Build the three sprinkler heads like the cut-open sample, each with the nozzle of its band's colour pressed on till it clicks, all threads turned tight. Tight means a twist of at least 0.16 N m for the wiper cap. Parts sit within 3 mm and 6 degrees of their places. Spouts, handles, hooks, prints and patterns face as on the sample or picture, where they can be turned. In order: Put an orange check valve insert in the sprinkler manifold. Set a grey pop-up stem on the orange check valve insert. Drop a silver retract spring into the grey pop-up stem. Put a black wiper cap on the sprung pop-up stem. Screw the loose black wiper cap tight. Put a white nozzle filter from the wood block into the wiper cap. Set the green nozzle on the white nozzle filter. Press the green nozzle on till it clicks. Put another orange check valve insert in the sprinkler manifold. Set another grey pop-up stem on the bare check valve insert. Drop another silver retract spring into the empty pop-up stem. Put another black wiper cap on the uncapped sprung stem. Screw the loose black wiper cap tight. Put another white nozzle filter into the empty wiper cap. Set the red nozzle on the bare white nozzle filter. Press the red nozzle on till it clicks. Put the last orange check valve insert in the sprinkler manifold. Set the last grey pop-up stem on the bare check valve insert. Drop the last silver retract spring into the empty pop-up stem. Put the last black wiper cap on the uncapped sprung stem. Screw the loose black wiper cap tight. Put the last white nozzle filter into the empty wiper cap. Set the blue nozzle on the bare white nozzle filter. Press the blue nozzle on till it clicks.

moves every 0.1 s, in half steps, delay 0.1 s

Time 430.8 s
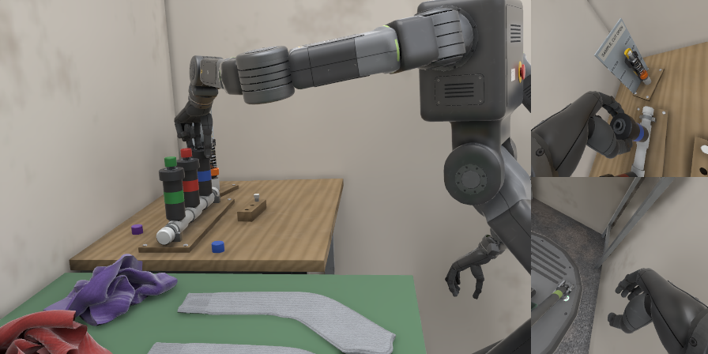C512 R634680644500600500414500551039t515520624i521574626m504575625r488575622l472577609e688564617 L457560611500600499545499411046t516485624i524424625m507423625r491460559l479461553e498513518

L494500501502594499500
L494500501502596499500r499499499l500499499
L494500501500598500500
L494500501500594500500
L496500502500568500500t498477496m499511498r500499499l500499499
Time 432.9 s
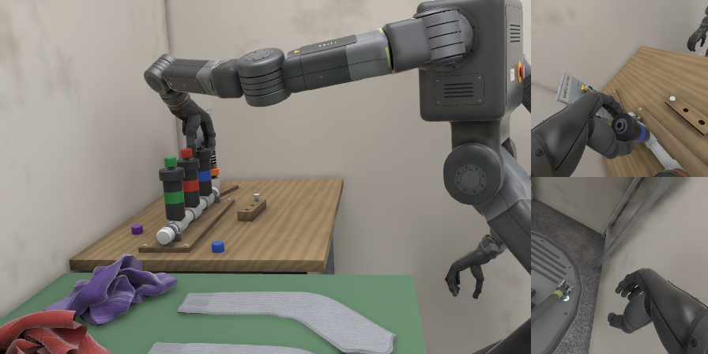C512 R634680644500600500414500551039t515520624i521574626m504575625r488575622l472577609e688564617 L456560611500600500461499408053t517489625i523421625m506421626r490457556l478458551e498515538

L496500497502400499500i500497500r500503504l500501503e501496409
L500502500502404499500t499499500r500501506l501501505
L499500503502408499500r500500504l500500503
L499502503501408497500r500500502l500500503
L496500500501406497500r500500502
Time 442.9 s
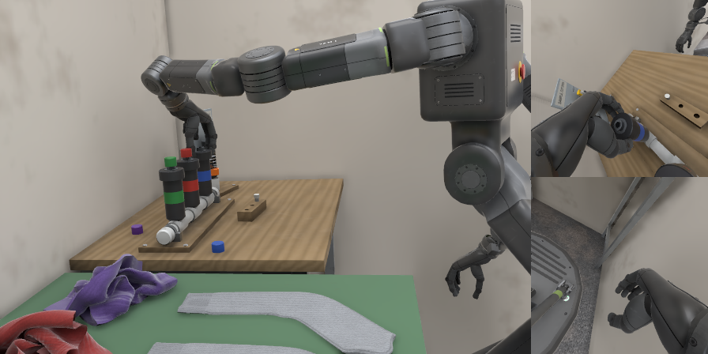C512 R634680644500600500414500551039t515520624i521574626m504575625r488575622l472577609e688564617 L457560611500600500448500415047t517486625i524423625m506424625r490458556l478458551e498514543

L498500501500494500500t500501500i500499500m500498500
L498500501500488500500t500501500i500498500m500498500e496498471
L497502499500476500500t500501500i500497500m500497500
L497502499499456498500t499503500i500495500m500495500r500501502l500501501
L496502497499428498500t499502500r500501504l500501503
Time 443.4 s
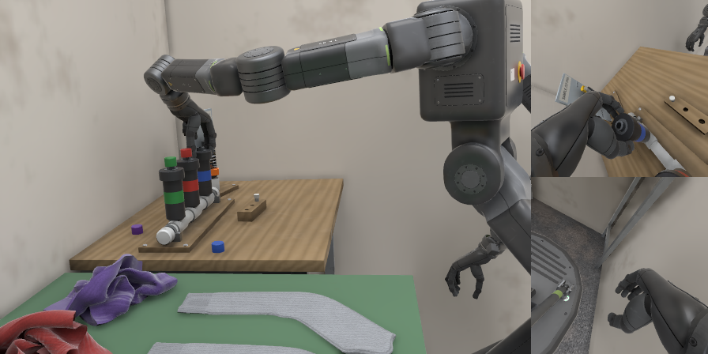C512 R634680644500600500414500551039t515520624i521574626m504575625r488575622l472577609e688564617 L456560611500600500459500409054t517490625i524420625m506421626r490459556l478459551e498513539

L495500498499406498500t498501500r500501507l501502506
L496502497500400500500t499499500e503486412
L498502501502406499500r500500504
L499500503502410499500r500500502l500500502
L496500502502410499500r500500502l500500502e501490481
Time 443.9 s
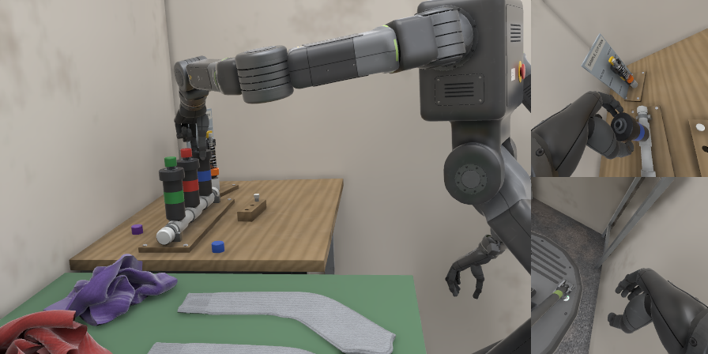C512 R634680644500600500414500551039t515520624i521574626m504575625r488575622l472577609e688564617 L456560611500600499531499405058t515490625i524417625m506417625r490460564l479461557e498513520

L496500502502408499500r500500502
L495502498500400500500l500500502
L496500500500392500500
L496500500500386500500
L496500500500382500500e496498586
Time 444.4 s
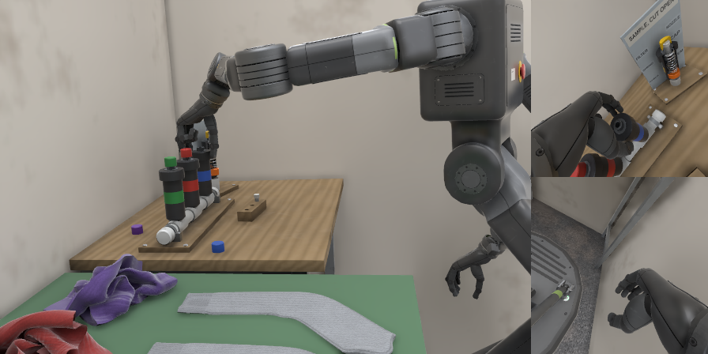C512 R634680644500600500414500551039t515520624i521574626m504575625r488575622l472577609e688564617 L456560611500600500591500458058t515490625i524417625m506417625r490460566l478461560e497512522

L496502497499382498500
L496500497497382499500
L497500499497382499500
L499502498497382499500e523500617
L501502497499416498500
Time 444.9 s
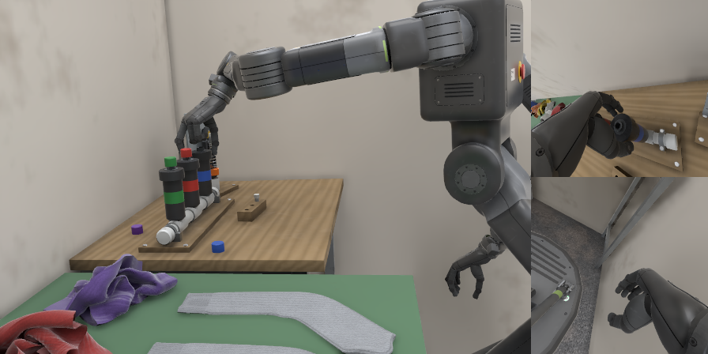C512 R634680644500600500414500551039t515520624i521574626m504575625r488575622l472577609e688564617 L456560611500600501585500552058t515490625i524417625m506417625r490460566l478461560e498513545

L501500497499460498500
L499500498499490498500
hold
hold
L496502502500504500500t500496500i500505500m501505500
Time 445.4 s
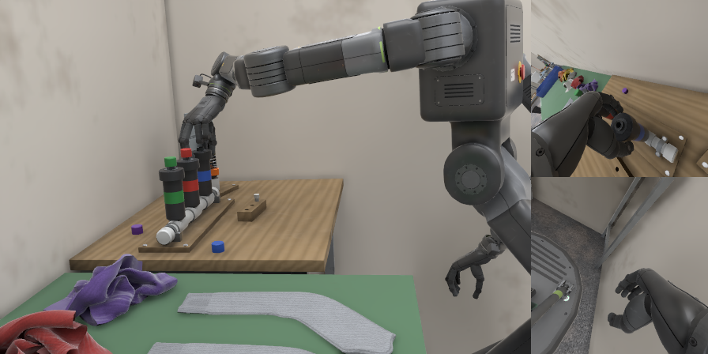C512 R634680644500600500414500551039t515520624i521574626m504575625r488575622l472577609e688564617 L456560610500600500567500574058t515490625i524417625m506417625r490460566l478461560e501513555

L496502502500506500500
L497502499500510500500t500496500i500505500m500505500
L497502499500518500500t500496500i500505500m500501500
L497502499500554500500t500501500i499500500
L496502500502592499500t500493499i499503500m500504499r500500499l501500499
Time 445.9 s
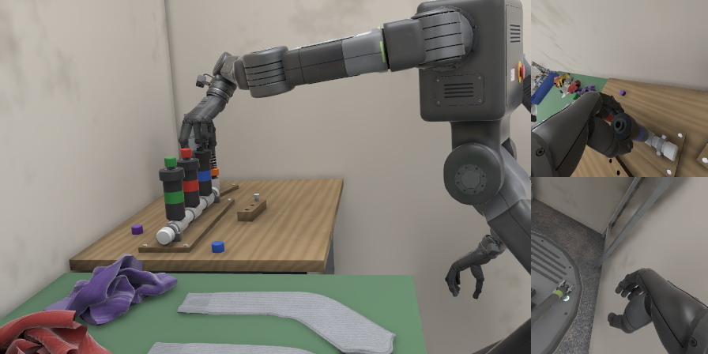C512 R634680644500600500414500551039t515520624i521574626m504575625r488575622l472577609e688564617 L456560611500600500574500567050t516487625i524422625m506421626r490460566l478461560e500513554

L496502500502618499500t500485498i499507499m500509498r500500497l501500497e480492386
L497502499500622500500t501478496i499511498m500511497
L497500499500622500500r500500497l501500497
L498502501500620500500t500477495i499511498m500512497r500500497l501500497e501494407
L496500502502612499500t499478496
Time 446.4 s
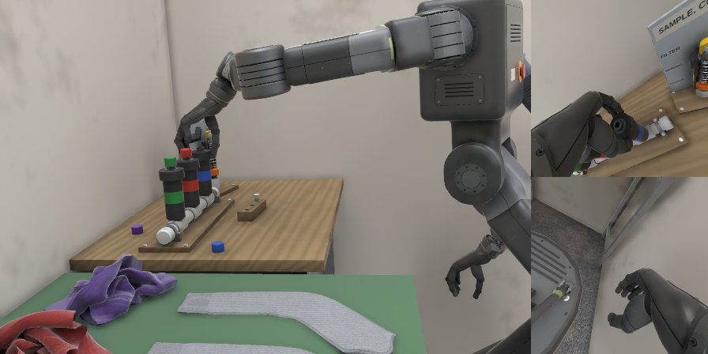C512 R634680644500600500414500551039t515520624i521574626m504575625r488575622l472577609e688564617 L456561611500600499597500477047t517485624i523423625m506423625r490460562l479461556e497512530

L496500500502606499500r500500497l500500498e503484446
L496500500502596499500r500499497l500500498
L496500500502592499500
L496500500502588499500r500499498l500499498
L494500501502590499500
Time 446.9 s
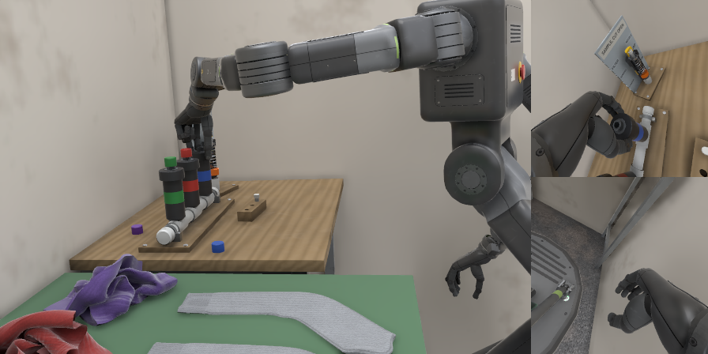C512 R634680644500600500414500551039t515520624i521574626m504575625r488575622l472577609e688564617 L457561611500600499547499412046t516485624i524424625m506423625r490459558l479461553e498511518

L494500501500590500500
L496500502500590500500r499499499l500499499
L496500502500592500500
L495500503502596499500
L496500502502580499500t498477496m500511498r500499499l500499499
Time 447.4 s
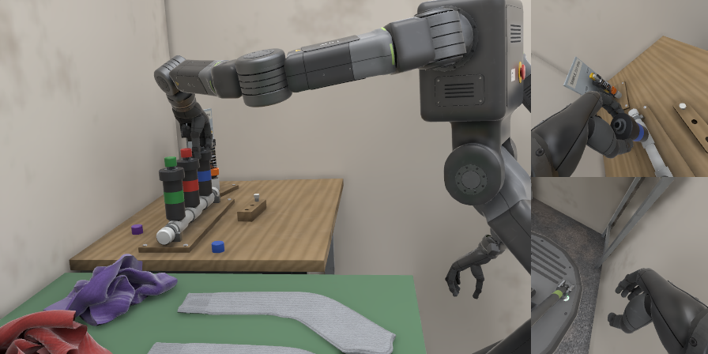C512 R634680644500600500414500551039t515520624i521574626m504575625r488575622l472577609e688564617 L457561611500600499474499403046t517485624i524424625m506424625r490458557l478459551e497515530

L496500502500546500500
hold
hold
hold
L496502500500500500500
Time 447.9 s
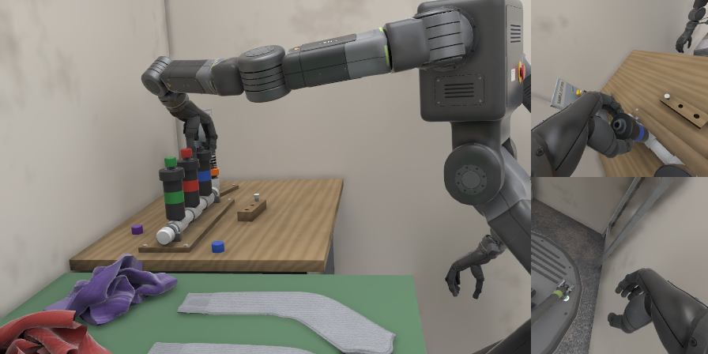C512 R634680644500600500414500551039t515520624i521574626m504575625r488575622l472577609e688564617 L457561611500600500448500415046t517486625i524424625m506424626r490458556l478458551e498513543

hold
hold
Lt497477495i499510499r500499500
Lt498485497i500507499m500507498
L495500503499498498500t500496500i500502500m500502500r499500500
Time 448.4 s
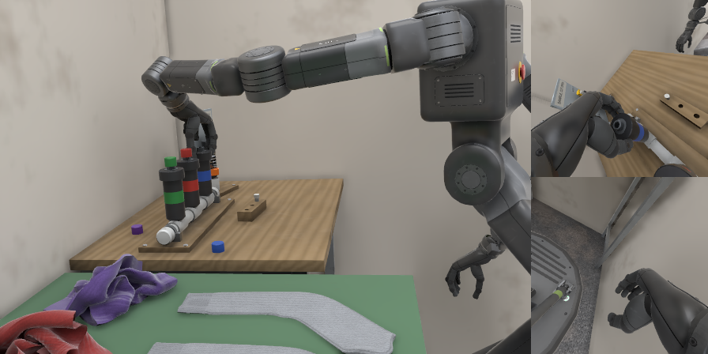C512 R634680644500600500414500551039t515520624i521574626m504575625r488575622l472577609e688564617 L457561611500600500448500415046t516485624i524424625m506424626r490457556l478458551e498513543

L495500503499496498500t500501500i500499500m500499500r500501500
L495500503499494498500t500501500i499498500m500499500
L496500502500488500500t500501500i499498500m500498500
L496500502498476501500t500502500i499498500m500497500
L497502499500458500500t499503500i500495500m500494500r500501502l500501501
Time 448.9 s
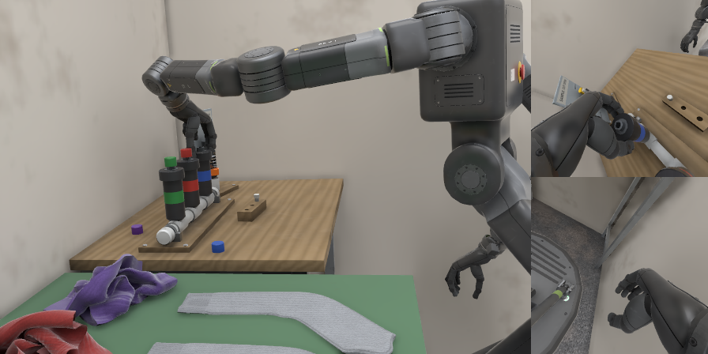C512 R634680644500600500414500551039t515520624i521574626m504575625r488575622l472577609e688564617 L457561611500600500453500412052t517489625i524422625m507422626r490458556l478458551e498514542

L496502497499430498500t499502500r500501506l501502505
L496502497499408498500t498501500r500500505l500501504e500500402
L497500499500402500500t499499500r500501503l501502504
L498500501502406499500r500500502l501501504
L498500501502410499500r500500502l501501504
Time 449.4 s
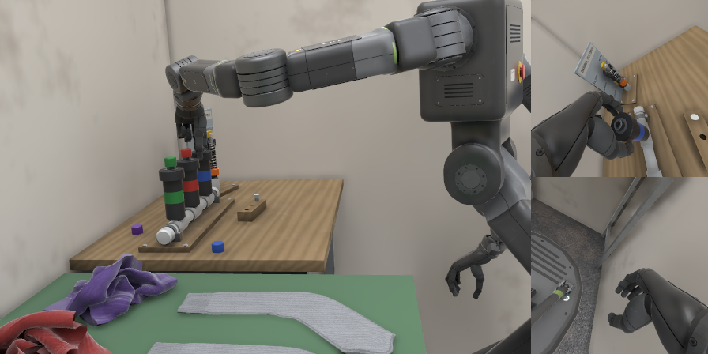C512 R634680644500600500414500551039t515520624i521574626m504575625r488575622l472577609e688564617 L456561611500600499515499401059t515491625i524417625m507416626r490459561l478461556e498514523

L496500502502410499500t500499500r500500502
L496500502502408499500r500500502
L496502500500402500500r500500502l500500501
L497502499500394500500r500500502
L496500500500388500500
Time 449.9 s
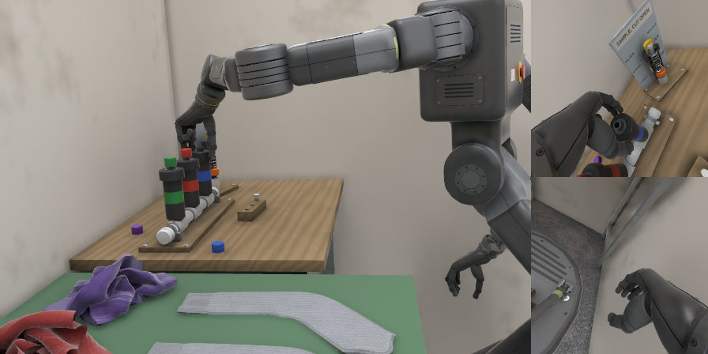C512 R634680644500600500414500551039t515520624i521574626m504575625r488575622l472577609e688564617 L456561611500600500581500441058t515490625i524417625m507416626r490459565l479461559e498512520

L495500498500384500500
L495500498499380498500
L496500497499380498500e506502610
L499502498499380498500
L499500498497382499500
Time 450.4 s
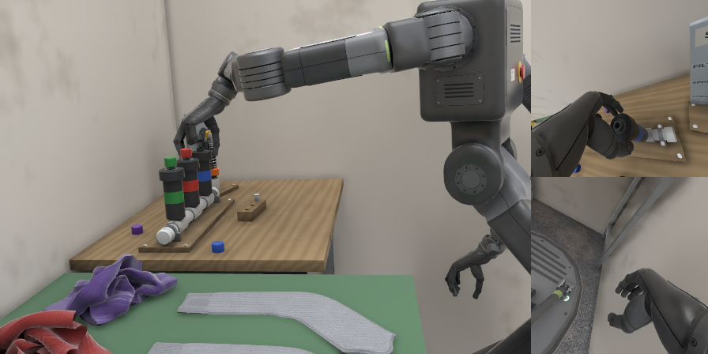C512 R634680644500600500414500551039t515520624i521574626m504575625r488575622l472577609e688564617 L456561611500600501594500533058t515490625i524417625m507416626r490459566l479461560e498513539

L502502499497414499500
L502502499497454499500
L499504498499488498500
L496502497
hold
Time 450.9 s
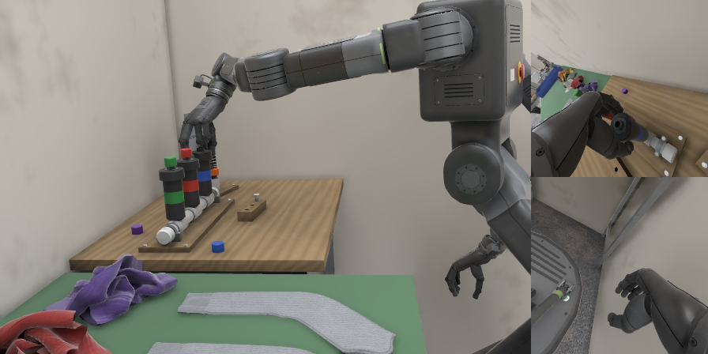C512 R634680644500600500414500551039t515520624i521574626m504575625r488575622l472577609e688564617 L456561611500600500567500574058t515490625i524417625m507416626r490459566l479461560e501514556

Lt500496500i500504500m500504500
L498502501500504500500t500495500i500505500m500505500
L498502501500506500500i500505500m500506500
L497502499500510500500t500496500i500505500m500506500
L497500499499522498500t500499500i500501500m500501499e493492479
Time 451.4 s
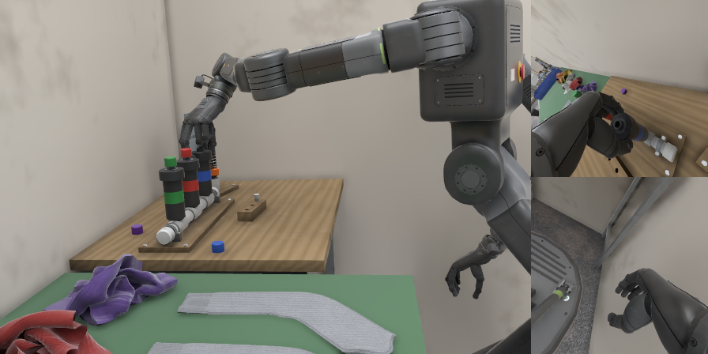C512 R634680644500600500414500551039t515520624i521574626m504575625r488575622l472577609e688564617 L456561611500600500569500572050t515486625i524421625m507421626r490459566l479461560e501514555

L496500500499552498500t500490499i500504500m500504499r500500499l500500499
L496500500500582500500t500481497i499508499m500508498r500500497l501500497
L496502500502598499500t501478496i499510498m499511497e482492401
L497502499502602499500r500500497l501499497
L496500500502600499500t501477495i499511498m500512497r500500497l501500497
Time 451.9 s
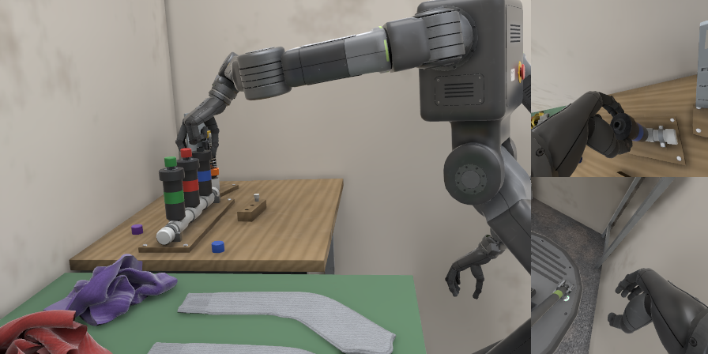C512 R634680644500600500414500551039t515520624i521574626m504575625r488575622l472577609e688564617 L456561611500600500597500524047t516485624i524423625m506423625r490459563l479461557e498513542

L496500500500600500500
L496500500500600500500r500500497l500500498e502492422
L496500500502602499500
L496500500502600499500t500477496r499499497l500500498
L496500500503594501500
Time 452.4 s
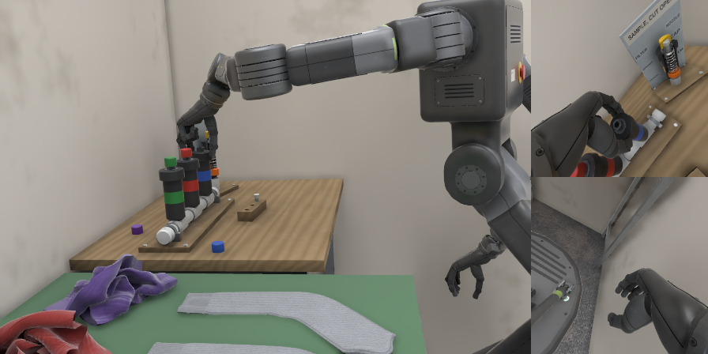C512 R634680644500600500414500551039t515520624i521574626m504575625r488575622l472577609e688564617 L456561611500600499582499443046t516485624i524423625m506423625r491459559l479461554e497512522

L496500500503576501500l500499498
L494500501502562499500
L494500501502552499500m500511498r500499499
L496500502502550499500
L496500502500550500500m500510498r500499499l500499499
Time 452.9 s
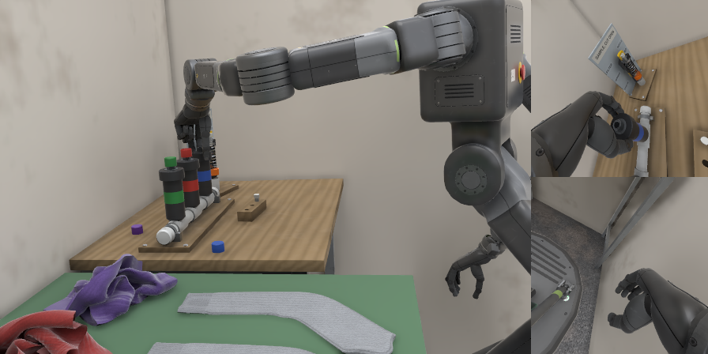C512 R634680644500600500414500551039t515520624i521574626m504575625r488575622l472577609e688564617 L456561611500600500538500407046t517485625i524424625m506424625r490458557l479460552e498513519

L496500502500552500500
L496500502500552500500t497477495r500499499
L498500501502548499500e497500529
L498500501502538499500t494476495m500509497
L498500501500528500500
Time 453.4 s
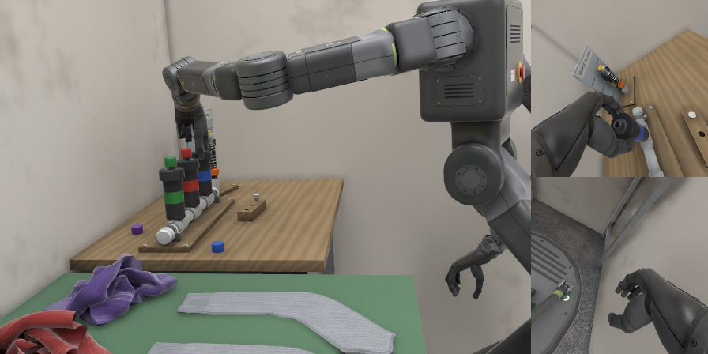C512 R634680644500600500414500551039t515520624i521574626m504575625r488575622l472577609e688564617 L456561611500600500499500400046t520486624i523424625m506424625r490457556l478459551e498515524

L499500503500522500500t492476495
L497500499500496500500
Lt490476495m501508498
hold
hold
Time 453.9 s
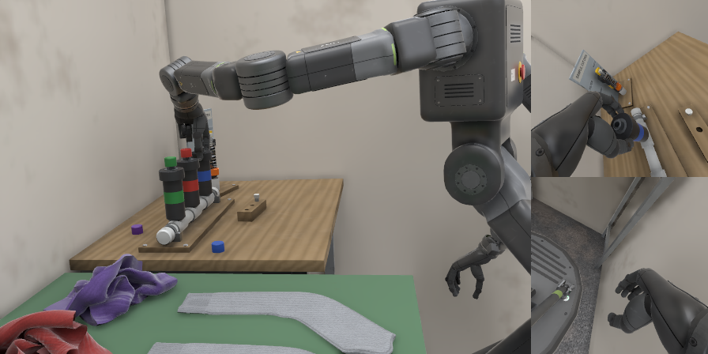C512 R634680644500600500414500551039t515520624i521574626m504575625r488575622l472577609e688564617 L457561611500600500495500400046t518485624i524424625m505424625r490457556l478459551e498515526

hold
L496500500500502500500t494484497i500507499m501506498
L496500500500504500500t498495500i500502500m500502500
Lt500501500i500499500m500499500
L496500500500504500500t500501500i500499500m500499500
Lt500501500i500498500m500498500
L496496500500500500500t499501500i500497500m500497500
L497484499t499505500i500494500m500493500r500501502l500501501
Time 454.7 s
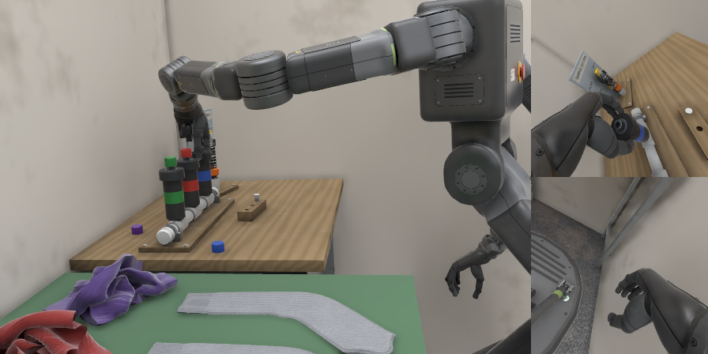C512 R634680644500600500414500551039t515520624i521574626m504575625r488575622l472577609e688564617 L456561611500600500493500400051t518488625i524422625m505423625r490457556l478459551e498515526

L497470499500498500500t498504500r500502504l500501503
L496456497500498500500t498502500m501496500l501502507
L496452497t498499500r500501506
L497464499
Lr500500504l500500502
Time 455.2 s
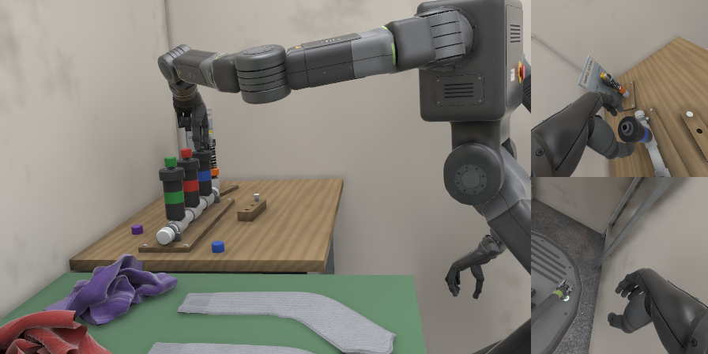C512 R634680644500600500414500551039t515520624i521574626m504575625r488575622l472577609e688564617 L456553611500600500494500400061t516492625i524416625m506416625r490459561l479461557e497512526

Ll500500502
L496502500r500500502
hold
L506500499499496498500t500495500i500506500m500506500r500500501
L525498496499488498500t500490500i500512500m500511500
L548508493500478500500t500489500i500512500m500512500e507496440
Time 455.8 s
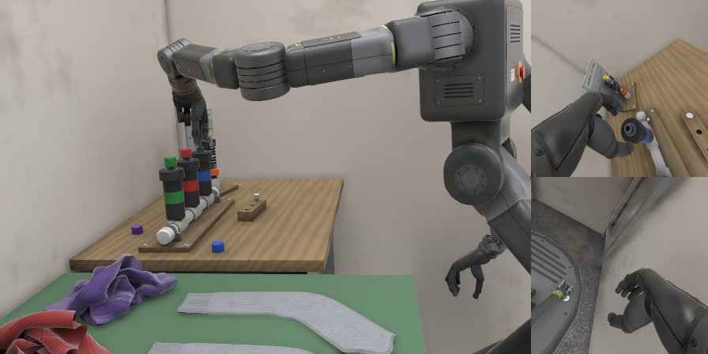C512 R634680644500600500414500551039t515520624i521574626m504575625r488575622l472577609e688564617 L457551611500600500495500400058t515490625i524417625m506417625r490459565l478461559e497511526

L571530489500470500500t500489500i500511500m500511500e511500426
L584550487502466499500t500495500i500505500m500505500
L584564487501464497500t500497500i500503500m500503500
L579572490501464497500t500499499m500502499
L573576493499464498500t500492498i499505499m500505498r500500499l501500499
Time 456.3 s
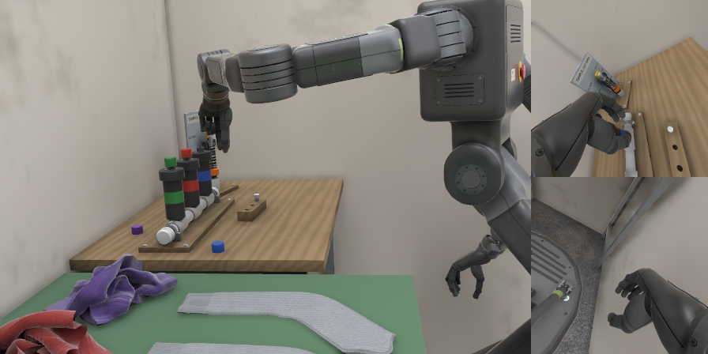C512 R634680644500600500414500551039t515520624i521574626m504575625r488575622l472577609e688564617 L474559608500600500519500402031t515477625i524431625m506431625r490459566l478461560e500513511

L562578494500466500500t500497500i499501500m500501500r500500501l501500500
L551578493500468500500t500491498i499504499m500503499r500500499l500500499
L534570496502472499500t500502501i500498501m500498501r500500501l500500501
L519556497499478498500
L506538499499486498500
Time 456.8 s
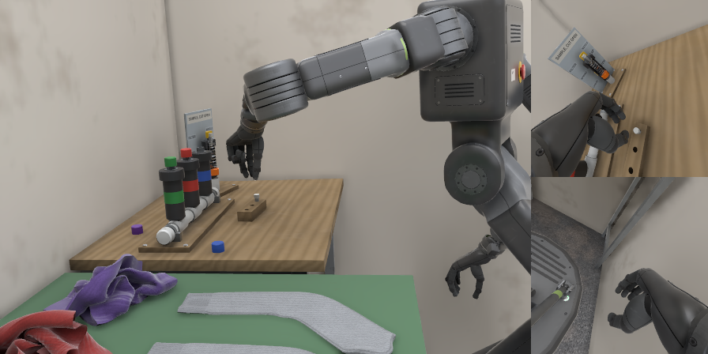C512 R634680644500600500414500551039t515520624i521574626m504575625r488575622l472577609e688564617 L489577607500600500545500411020t515470623i523435625m506434624r490459565l479461559e502521507

hold
L497506499500498500500
hold
hold
L495514498500504500500t500496500i500504500m500503500
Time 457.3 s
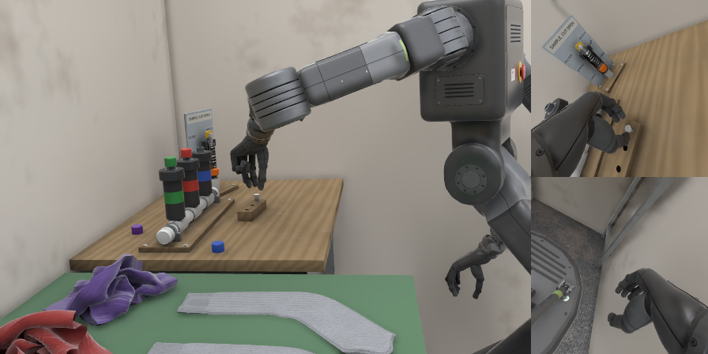C512 R634680644500600500414500551039t515520624i521574626m504575625r488575622l472577609e688564617 L490582607500600500551500414026t515474625i523433626m506432625r490459566l479461560e503524507

L495528498500506500500t500494500i500506500m500505500
L496534497i500506500
L497528499500500500500t500495500i500506500m500505500
L497520499t500495500i500506500m500505500
L497512499500498500500t500495500i500507500m500505500
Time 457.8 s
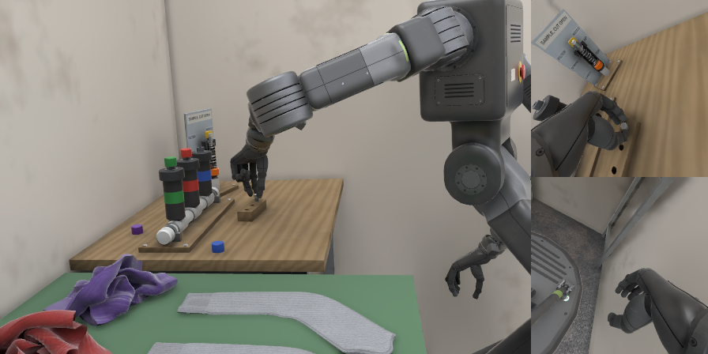C512 R634680644500600500414500551039t515520624i521574626m504575625r488575622l472577609e688564617 L490587606500600500549500413013t515467625i523440626m506439625r490459566l479461560e504526507

L497504499t500495500i500507499m500505500
L497502499500498500500t500498499i500503499m500501500
L497502499500498500500t500493497i499503498m500502498r500500499l500500499e498494501
L497500499t501488496i499505498m500504498r500500497l500500497
L497488499500498500500t501486495i498507497m499506497l501500497
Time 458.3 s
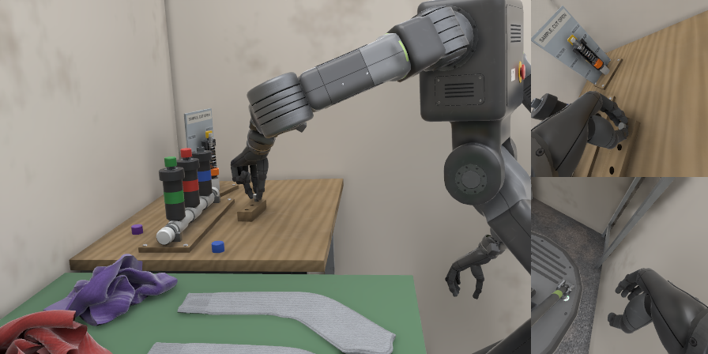C512 R634680644500600500414500551039t515520624i521574626m504575625r488575622l472577609e688564617 L490588606500600500550500413007t515465624i524444626m506441625r490459566l479461559e504526508

L497476499t501487496r500500497
L497464499r500500497l501499497
L497456499i499506498
L494446501r500500497l500500498
L489434501r500500497l500500498
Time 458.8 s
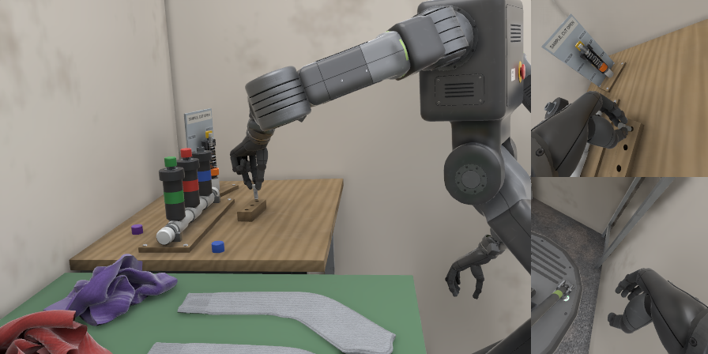C512 R634680644500600500414500551039t515520624i521574626m504575625r488575622l472577609e688564617 L490581606500600500551500414005t515463624i524445625m506441625r490460561l479460555e503523507

L479416502
L465400503m500507497r500499497l500499498
L448398505e488446507
L433404506
L421416508r499499499l500499499
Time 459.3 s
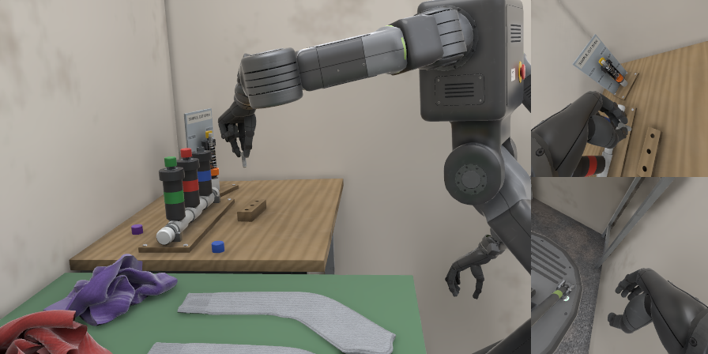C512 R634680644500600500414500551039t515520624i521574626m504575625r488575622l472577609e688564617 L482559607500600500551500414005t515463624i524445625m506442625r491459557l479459552e501514507

L411426511
L406442511
L408458510
L425484508
L444504505
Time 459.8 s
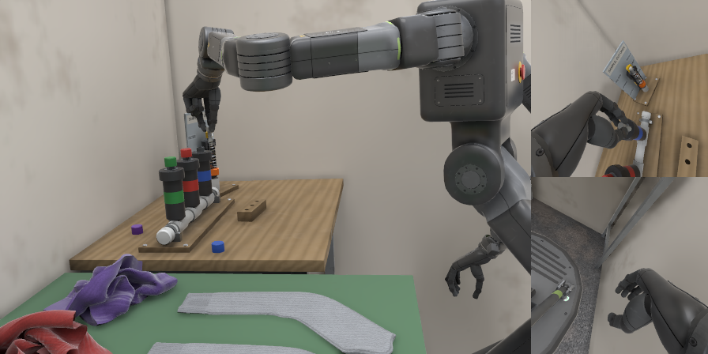C512 R634680644500600500414500551039t515520624i521574626m504575625r488575622l472577609e688564617 L461544610500600500551500414005t515463624i524445625m506442625r490458556l478459551e498507515

L470510502
hold
hold
hold
L499508498500500504500
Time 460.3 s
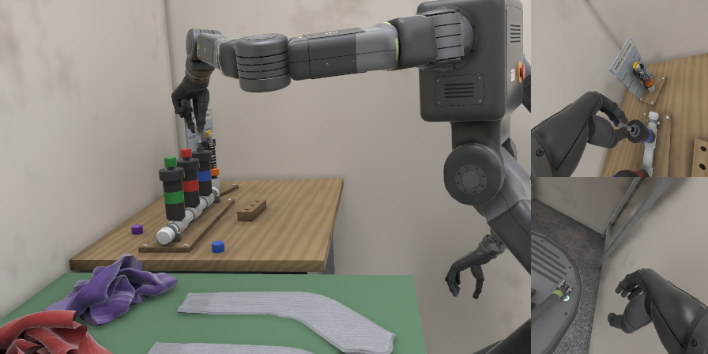C512 R634680644500600500414500551039t515520624i521574626m504575625r488575622l472577609e688564617 L456545610500600500551500414005t515463624i524445625m506442625r490458556l478459551e497507518

L500514500501500506500
L500520500
L498522501501500502500
L497526499
L496528500
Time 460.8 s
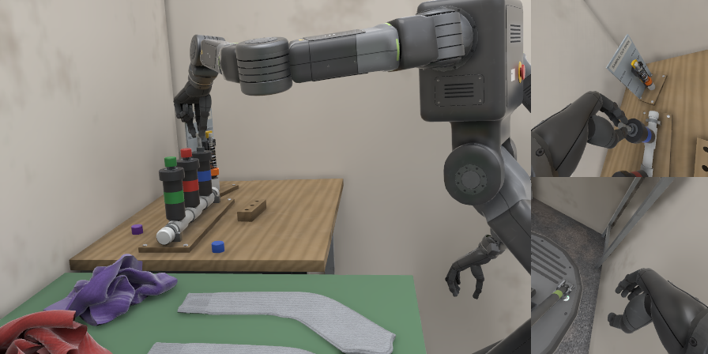C512 R634680644500600500414500551039t515520624i521574626m504575625r488575622l472577609e688564617 L457549610497600500550502414005t515463624i524445625m506442625r490458556l478459551e498509517

L496528500
L497526499
L497516499
L497508499
hold
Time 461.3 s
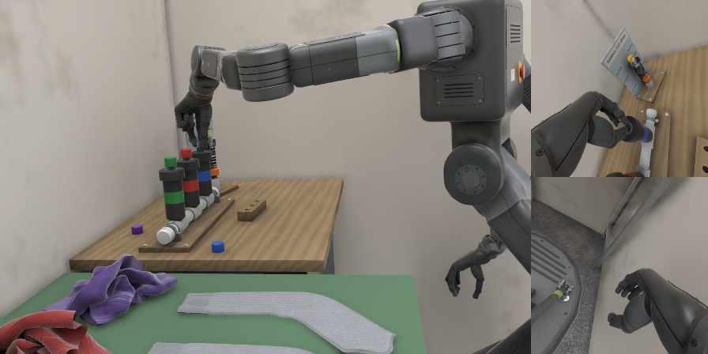C512 R634680644500600500414500551039t515520624i521574626m504575625r488575622l472577609e688564617 L457554610497600500550502414005t515463624i524445625m506442625r490458556l478459551e498512517

hold
L497502499500502500500t501494498i499503499m500504498
Lt500499500i500501500m500501500
L496500500500502500500t500501500i500499500m500499500
L496500500500502500500t500501500i500498500m500498500
L497498499t500502500i500497500m500497500
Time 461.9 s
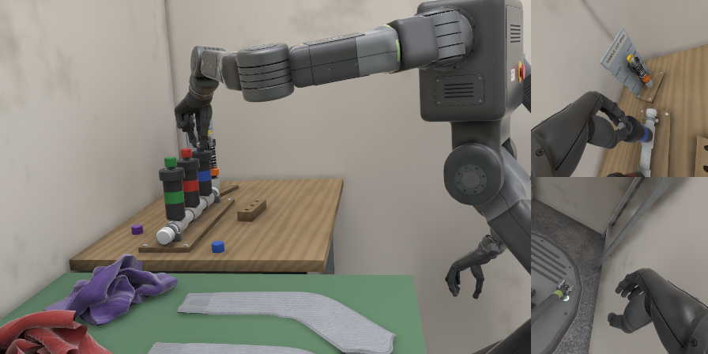C512 R634680644500600500414500551039t515520624i521574626m504575625r488575622l472577609e688564617 L457554610496600500549502413008t515465624i524444626m506440625r490458556l478459551e498512517

L497494499500500500500t500503500i500497500m500497500
L497480499500498500500t500508500i500489500m500492500r500501503l500501501e498480496
L497464499500494500500t500513500i500485500m500487500l501503503
L498448492502486499500i500487500m500490500r500503504l501502505
L500440479502478499500t500507500r500501506
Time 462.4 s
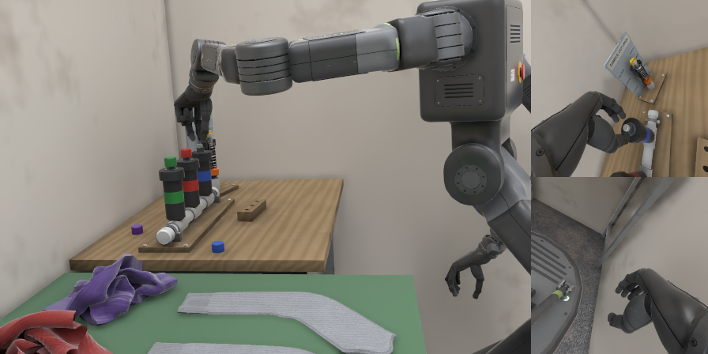C512 R634680644500600500414500551039t515520624i521574626m504575625r488575622l472577609e688564617 L457549610496600500551502414030t515475624i524431626m506429625r490459559l479461554e498509517

L503444451499470498500m501499500l500500503
L510458420499462498500
L513482400499458498500t500501500r500500502l500500502
L515504395502460499500r500500502
L515522395501460497500l501500502
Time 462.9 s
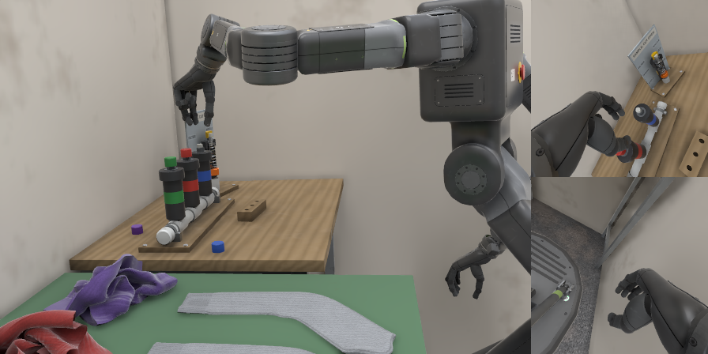C512 R634680644500600500414500551039t515520624i521574626m504575625r488575622l472577609e688564617 L459539594497600500573502432038t515480624i524427626m507426625r490460565l478461558e500504506

L514534398501460497500
L513542400499458498500
L512546403499460498500
L513552405499460498500
L514556407501460497500
